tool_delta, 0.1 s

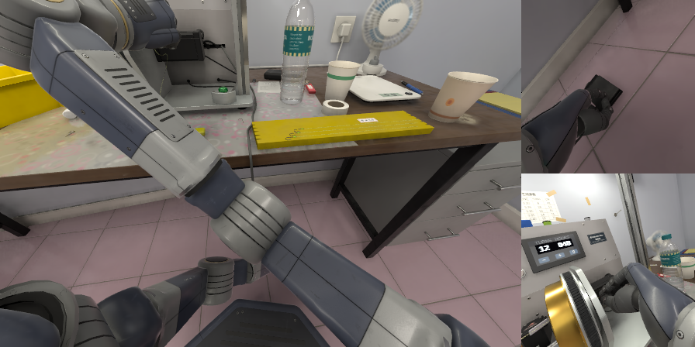R -215 30 433, -40 42 81, 72 -41 57, 0, tips 15 42 125, 24 48 125, 7 48 126, -10 42 57, -22 41 52. L 100 910 366, 0 100 -4, -21 -4 -98, 0, tips 33 -78 94, 28 -109 121, 5 -41 64, -9 -38 59, -22 -38 54. Base. Head 6 43. Camera 944, 0 68 73, 100 0 0

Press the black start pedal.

R500500500t500509497i499496498m499496498r500499500l500500500 L498502503498499500500t500500500i500500501m500500500r500501501l500500501 B500500500
